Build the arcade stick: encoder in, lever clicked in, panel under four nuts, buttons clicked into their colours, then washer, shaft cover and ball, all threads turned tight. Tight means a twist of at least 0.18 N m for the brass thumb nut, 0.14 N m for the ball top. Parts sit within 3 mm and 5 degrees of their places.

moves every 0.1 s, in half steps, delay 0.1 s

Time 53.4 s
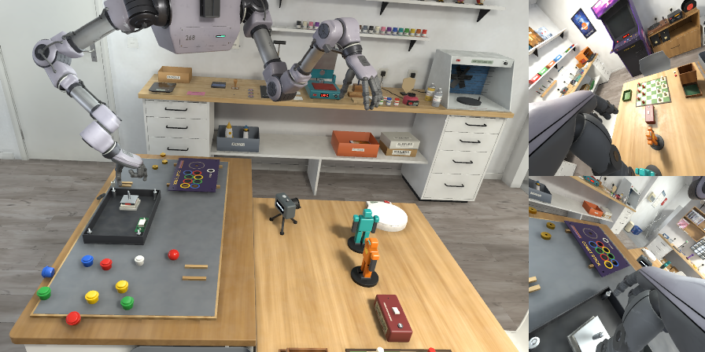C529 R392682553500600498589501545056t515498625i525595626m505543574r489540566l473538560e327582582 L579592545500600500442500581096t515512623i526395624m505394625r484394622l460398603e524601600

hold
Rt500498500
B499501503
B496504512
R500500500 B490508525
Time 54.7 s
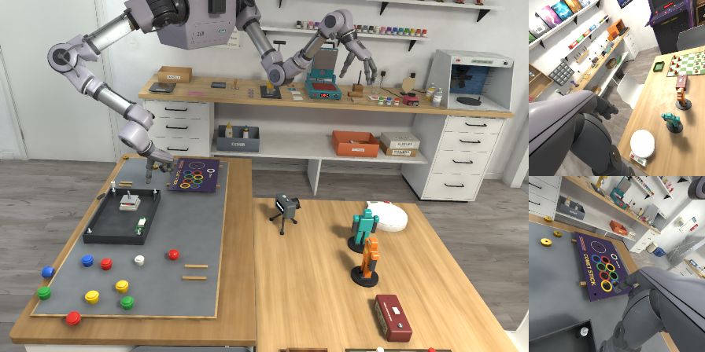C529 R418682566500600498569501573063t515494625i525599626m505543574r489540566l473538560e344582571 L596592623500600500417500556096t515512623i526395624m505394625r484394622l460398603e526601650

B471519569
B473518564
B478515554
B482512544
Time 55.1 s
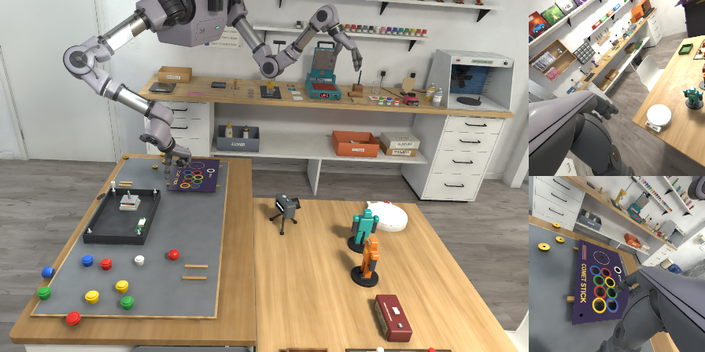C529 R429682577501600498552501585063t515494625i525599626m505543574r489540566l473538560e356582567 L592591669500600500408500538096t515512623i526395624m505394625r484394622l460398603e517601683

B487509532
B492506520
hold
hold
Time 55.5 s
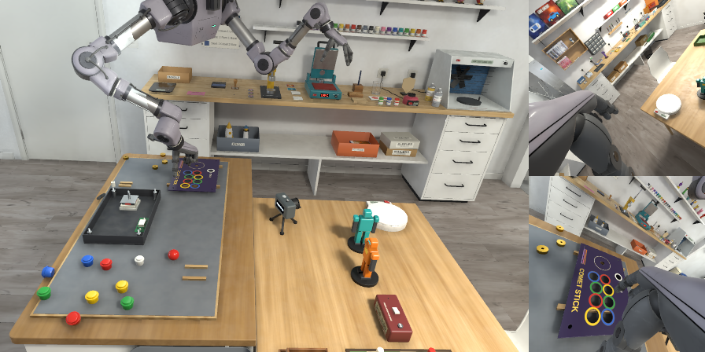C529 R434682582501600498545501589063t515494625i525599626m505543574r489540566l473538560e363582566 L588592688500600500405500530096t515512623i526395624m505394625r484394622l460398603e511601698

R500500500 B500500500
R506506508500494500500
R511512518500488500500
R519518532500480500500
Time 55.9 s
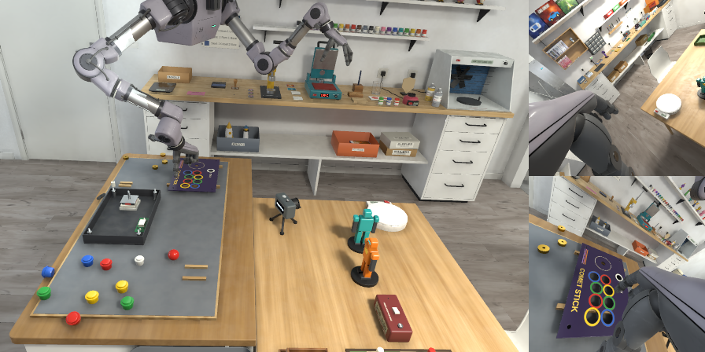C529 R435684584501600498541501591063t515494625i525599626m505543574r489540566l473538560e363586570 L588592687500600500405500530096t515512623i526395624m505394625r484394622l460398603e511601698

R524524542501472503500
R528528548501468503500
R530530548502468501500
R530530548502468501500
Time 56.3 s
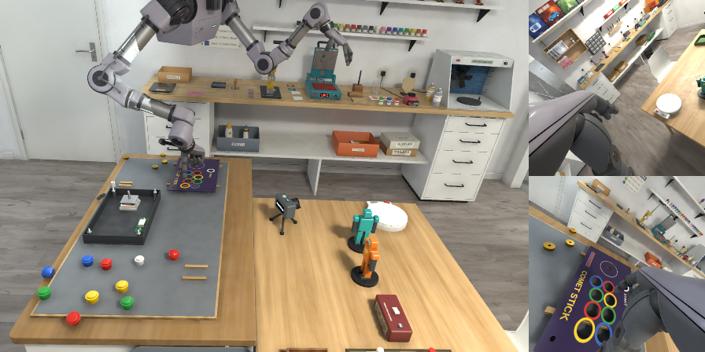C529 R440689593501600499520500598063t515494625i525599626m505543574r489540566l473538560e370605589 L588592688500600500405500530096t515512623i526395624m505394625r484394622l460398603e511601698

R527528545499468502500
R522520535499476502500
R515514524501484503500
R505506510
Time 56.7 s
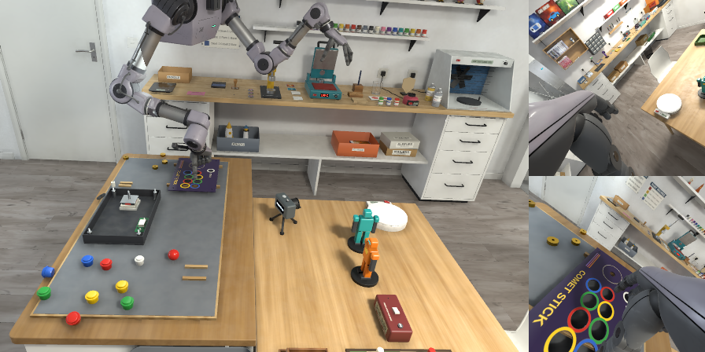C529 R445694601500600500502500600062t515494625i525599626m505543574r489540566l473538560e378614602 L588591688500600500405500530096t515512623i526395624m505394625r484394622l460398603e511601698

R503502505500498500500
hold
hold
hold
hold
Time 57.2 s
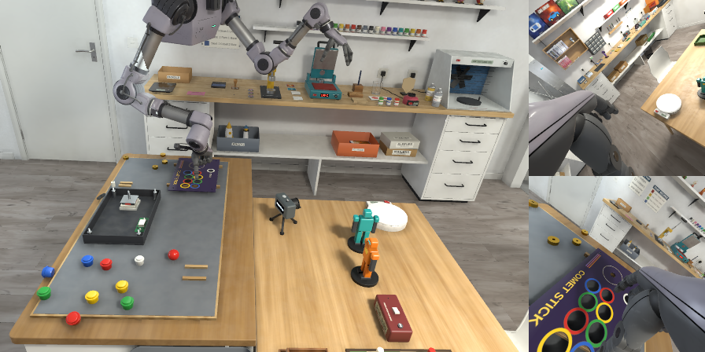C529 R445694602500600500500500600062t515494625i525599626m505543574r489540566l473538560e381616605 L588592688500600500405500530096t515512623i526395624m505394625r484394622l460398603e511601698

hold
R499500497
hold
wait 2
R496512501
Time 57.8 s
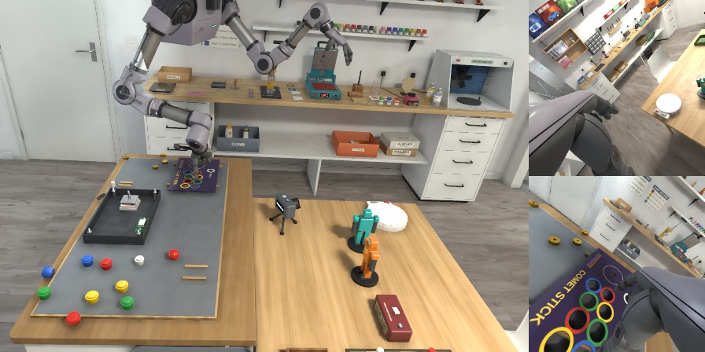C529 R445694601500600500500500600062t515494625i525599626m505543574r489540566l473538560e380616605 L588592688500600500405500530096t515512623i526395624m505394625r484394622l460398603e511601698

R491524501
R491536501
R494544500
R496538499
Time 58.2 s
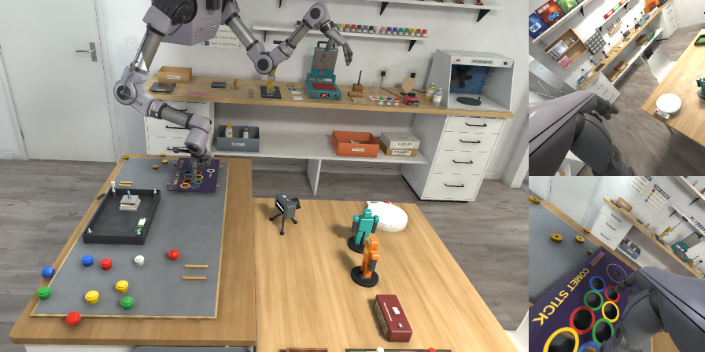C529 R443701602500600500500500600062t515494625i525599626m505543574r489540566l473538560e382617606 L588592688500600500405500530096t515512623i526395624m505394625r484394622l460398603e511601698

R500526500
R500514500
hold
hold
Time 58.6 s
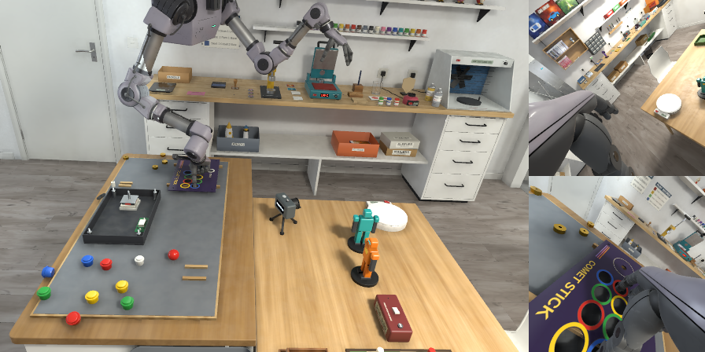C529 R443705602500600500500500600062t515494625i525599626m505543574r489540566l473538560e384618607 L588592688500600500405500530096t515512623i526395624m505394625r484394622l460398603e511601698

Rt500501500i500499500
Rt500504500i499495500
Rt500504500
Rt500504500i500496500
Rt500504500i500501500
Rt500503500i500497500
Rt500513501i499485501m500500498r500500498l500500498
Rt501526500i498473499m500500497r500500497
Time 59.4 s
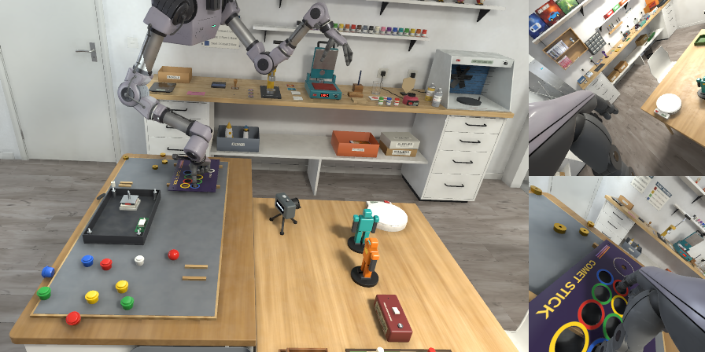C529 R443705601500600500500500600056t515498624i525595626m505543574r489540566l473538560e384618607 L588592687500600500405500530096t515512623i526395624m505394625r484394622l460398603e511601698

Rt502537498i498468497m500500497r500500497l500500497
Rm500500497r500500497
R499496502t504539496i498467495m500500497r500500497l500500498
R501486503t505538496m500500497r500500497l500500498
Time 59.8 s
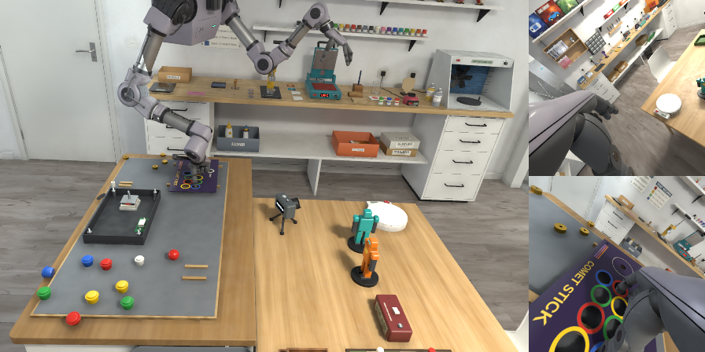C529 R443705601500600500500500600050t513501625i524589626m505544570r489540562l473538556e384618607 L588592687500600500405500530096t515512623i526395624m505394625r484394622l460398603e511601698

R502470501500498500500m500500497r500501497l500500498
R504442489500494500500
R506422468500490500500t506536497m500500497r500501498l500501498
R514424439502482501500
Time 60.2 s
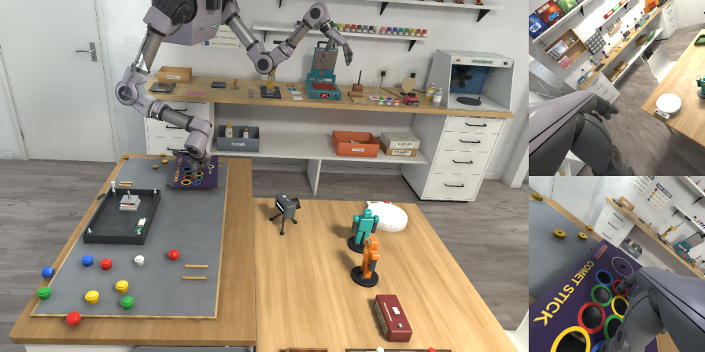C529 R444696600500600499497501600049t512502625i524589626m505544567r488541558l473538554e380615602 L588592688500600500405500530096t515512623i526395624m505394625r484394622l460398603e511601698

R521440418502474501500t506537496i497466495m500500497r500501498l500501498
R528456406502470501500
R525464407502468501500
R520472422500474500500t506536496m500501499r500501500l500501499
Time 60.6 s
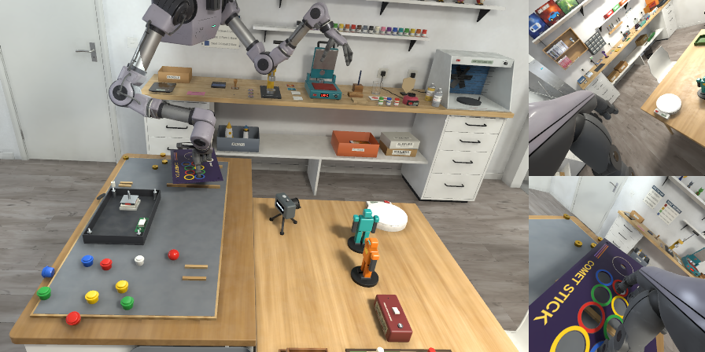C529 R448685585500600500481501598050t513502625i524589626m505544564r488542556l472539552e384613586 L588592688500600500405500530096t515512623i526395624m505394625r484394622l460398603e511601698

R514480446500482500500
R506490475
R503496491
hold
